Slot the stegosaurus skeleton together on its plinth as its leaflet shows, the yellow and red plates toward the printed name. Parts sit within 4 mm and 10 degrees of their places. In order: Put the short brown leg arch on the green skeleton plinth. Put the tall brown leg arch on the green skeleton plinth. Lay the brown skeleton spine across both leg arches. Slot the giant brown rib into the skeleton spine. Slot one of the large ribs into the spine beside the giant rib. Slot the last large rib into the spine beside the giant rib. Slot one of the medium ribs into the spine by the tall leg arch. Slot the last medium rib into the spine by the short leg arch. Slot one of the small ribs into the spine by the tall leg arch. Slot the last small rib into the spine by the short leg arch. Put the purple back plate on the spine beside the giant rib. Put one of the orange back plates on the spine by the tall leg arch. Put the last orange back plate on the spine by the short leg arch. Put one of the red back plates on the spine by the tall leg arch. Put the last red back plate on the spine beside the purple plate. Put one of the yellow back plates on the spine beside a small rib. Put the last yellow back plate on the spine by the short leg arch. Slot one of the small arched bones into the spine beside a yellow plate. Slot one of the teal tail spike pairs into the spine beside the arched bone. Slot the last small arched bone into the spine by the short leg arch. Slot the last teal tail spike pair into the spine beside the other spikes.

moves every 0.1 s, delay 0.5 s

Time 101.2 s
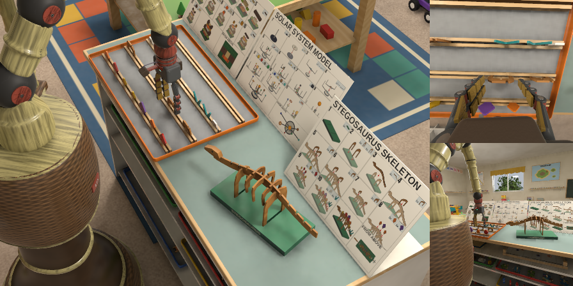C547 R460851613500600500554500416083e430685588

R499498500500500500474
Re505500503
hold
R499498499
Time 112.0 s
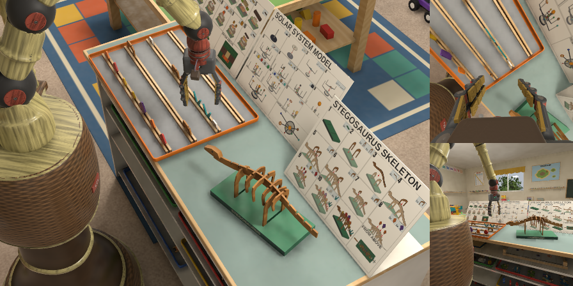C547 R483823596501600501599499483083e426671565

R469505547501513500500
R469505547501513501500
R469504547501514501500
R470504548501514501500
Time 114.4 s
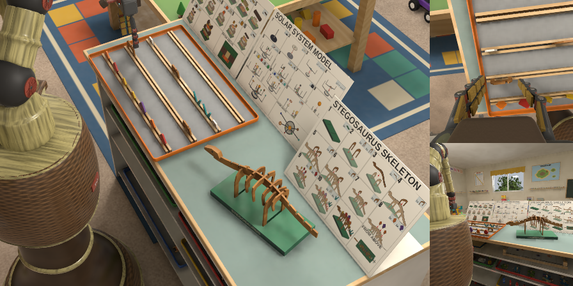C547 R421842692500600500542500409083e397697623

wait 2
R499501499
R498505499
R498511498
R499514499
R499515499
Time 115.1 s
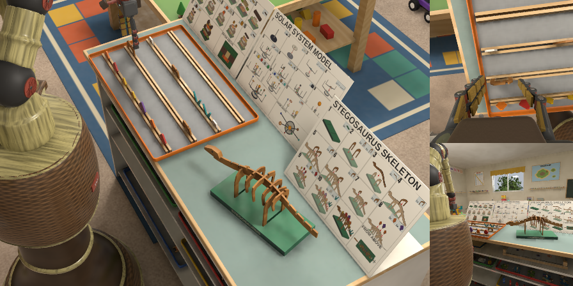C547 R421843692500600500542500409083e397698623

R499512499
R499509498
R499505499
R499501500
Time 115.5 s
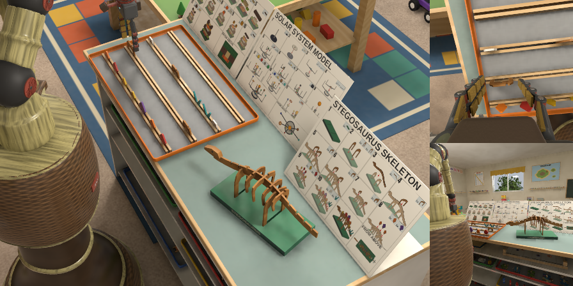C547 R421848692500600500542500409083e398701625

hold
R499498500500500500474
R499498499
hold
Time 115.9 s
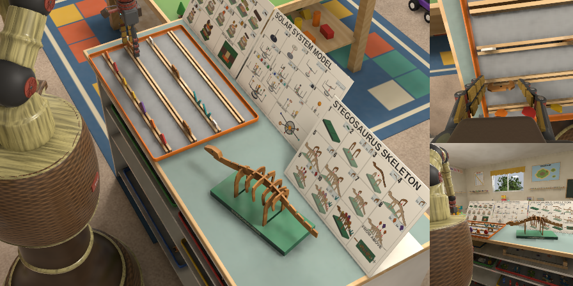C547 R421852692500600500542500409083e398704627

hold
hold
hold
hold
hold
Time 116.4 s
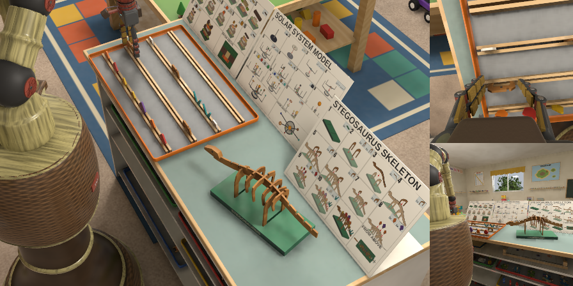C547 R421852692500600500542500409080e398704627

hold
hold
R499490499
R500480499
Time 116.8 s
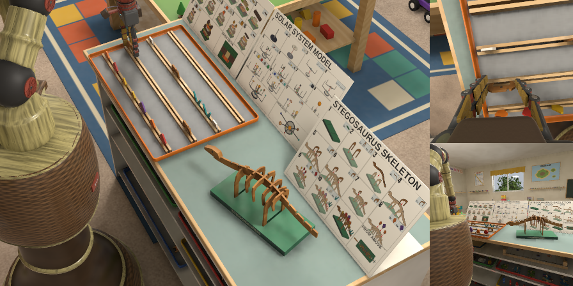C547 R421852692500600500542500409067e398704627

R502471495501499500500
R505469488500497500500
R512475476500493500500
R519483465499489500500
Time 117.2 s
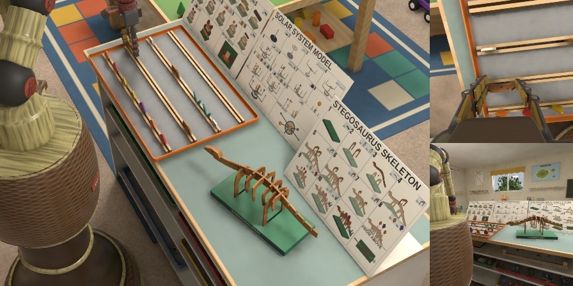C547 R421851692500600500542500409067e398703626

R524489456499487500500
R526490453499486500500
R527490451499485500500
R527490451499485500500
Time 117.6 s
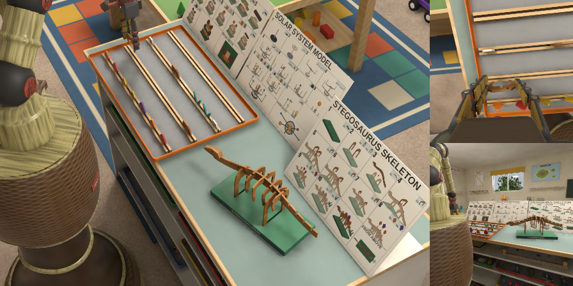C547 R424840687500600501546501411067e399694620

R526490451499485500500
R526491451499485499500
R527490451499485499500
R527490451499485500500
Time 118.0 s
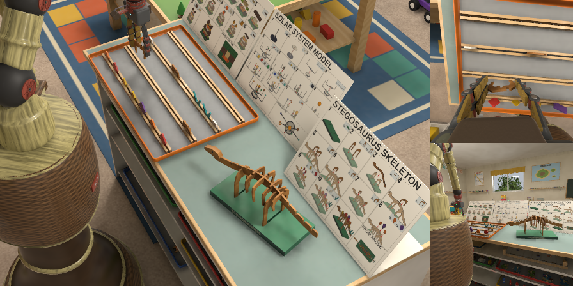C547 R437836666499600501566501424067e405686609

R528490451499485500500
R528490451499485499500
R527491451499485499500
R527490451499485499500
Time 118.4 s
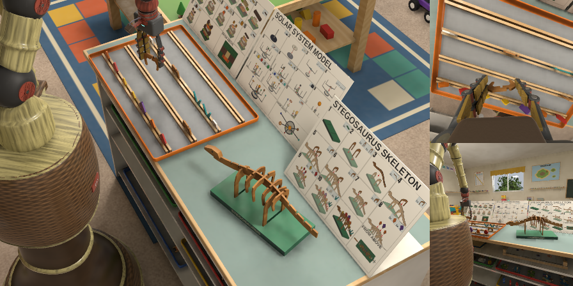C547 R447833648500600501579501438067e411680597

R527490451498485499500
R528490451499485499500
R527491451499485499500
R528490451499485499500
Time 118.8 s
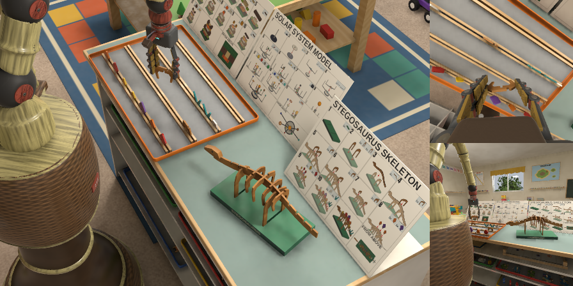C547 R461829625499600501592501460067e416675585

R527490451499485499500
R527491451499485500500
R528491451499485499500
R528490451499485499500
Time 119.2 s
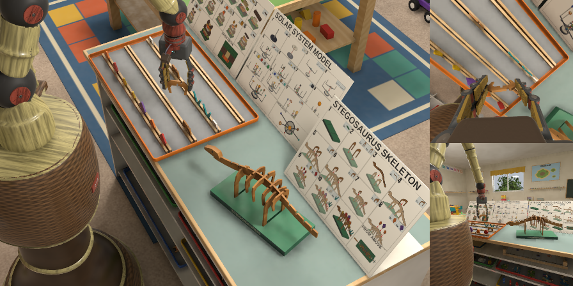C547 R471826607500600501598500478067e421672573

R528490451499485499500
R528490451499485499500
R528490451499485499500
R528490451499485499500
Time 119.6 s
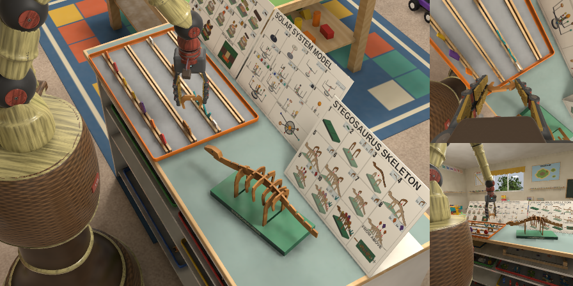C547 R483823587500600501600500500067e425671561

R528491451498485499500
R528492451499485499500
R528492451499485500500
R528493450499485499500
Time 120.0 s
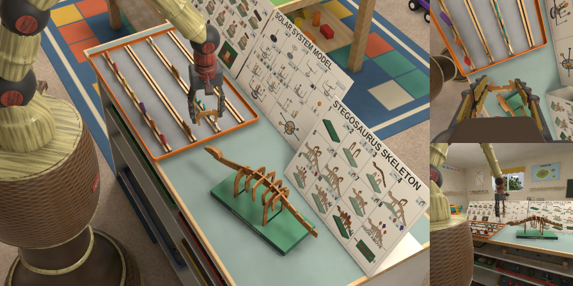C547 R497819564501600501597499525067e429671551

R527494451499485499500
R525496455499486499500
R519502465499489499500
R513509476499493499500
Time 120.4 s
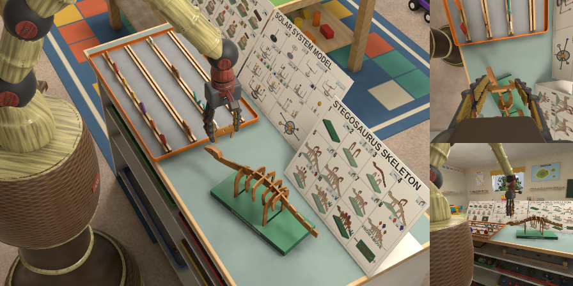C547 R507816546501600500590499544067e433673541

R507514487500496499500
R502515494
R500511498
R499506499
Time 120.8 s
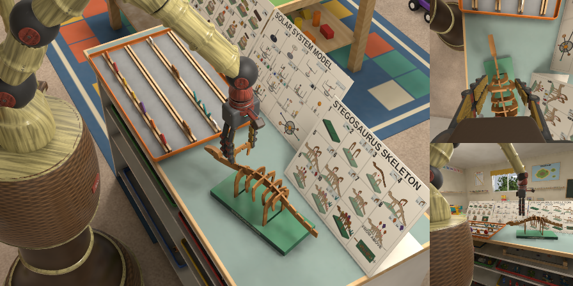C547 R518816528501600500580499561067e439677532

R499502499
hold
hold
hold
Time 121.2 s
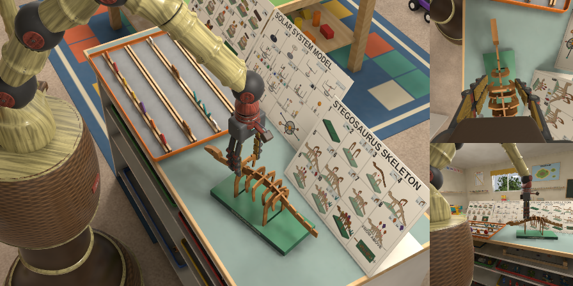C547 R520822525502600500577498563067e443681530

hold
hold
hold
R499501499501500501500
R499503498502499502500
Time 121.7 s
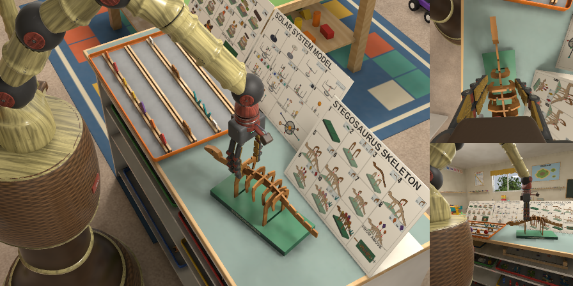C547 R520823524502600500577498563067e443681530

R499506498
R499506499501500500500
R498506500
R498505499
R498504499
R499503499
hold
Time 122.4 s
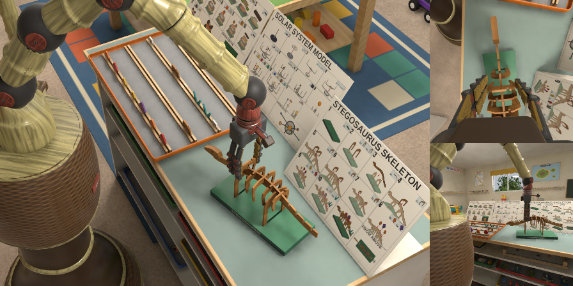C547 R520825524500600502577499564067e445683529

hold
hold
hold
hold
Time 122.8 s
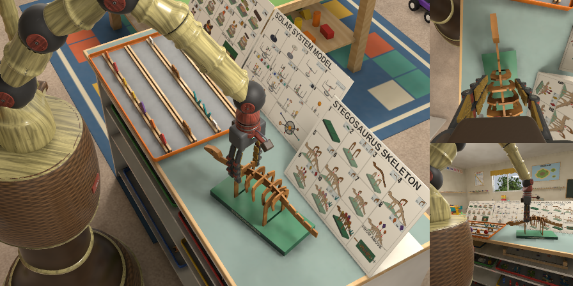C547 R520828524500600502577498564067e446684529

hold
R499498500
R499496500
R499495499
R499493499
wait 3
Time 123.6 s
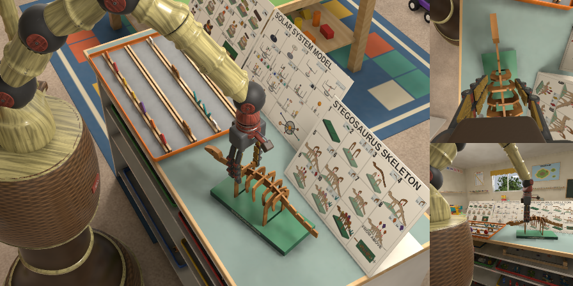C547 R520828524500600502577499564067e446684529

hold
hold
hold
hold
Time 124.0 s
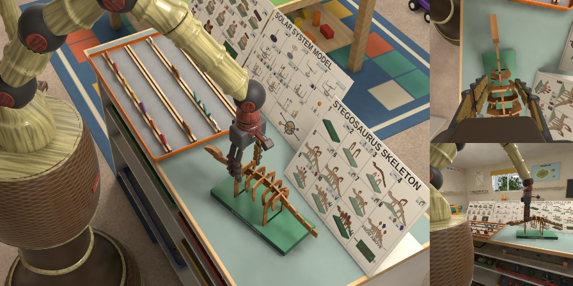C547 R520826524500600502577498564067e446684529

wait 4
R498499499
R498500499
R499502499
R499503499
R499502499
R499500499
hold
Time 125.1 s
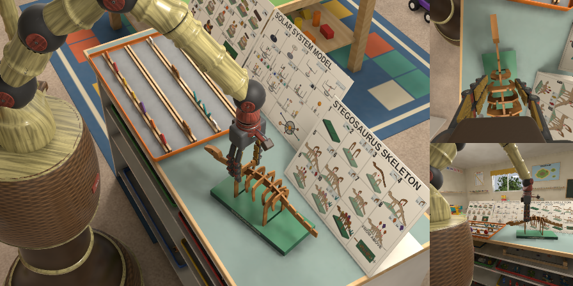C547 R520827524500600502577498564067e446684529

hold
hold
hold
hold
